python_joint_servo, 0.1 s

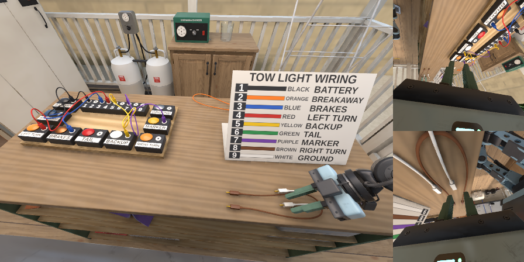R joints 110 80 -108 126 -64 51 -67, 344 -245 902, -7 65 -76, -99 -10 1, 26. L joints 148 116 -92 125 -66 86 -60, 320 456 1112, 50 -42 -76, 86 33 38, 21. Torso joints 434. Base. Head 5 47. Camera 178 7 1344, 68 6 -73, 8 -100 0
right.servo_j([1.926, 1.401, -1.885, 2.193, -1.119, 0.890, -1.175])
right.gripper.move(0.026)
left.servo_j([2.591, 2.021, -1.600, 2.190, -1.156, 1.506, -1.043])
left.gripper.move(0.021)
torso.move(0.434)
base.move(0.000, 0.000, 0.000)
head.move(0.083, 0.822)

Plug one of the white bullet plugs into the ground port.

right.servo_j([1.908, 1.389, -1.884, 2.144, -1.092, 0.905, -1.242])
left.servo_j([2.590, 2.019, -1.601, 2.188, -1.156, 1.506, -1.044])
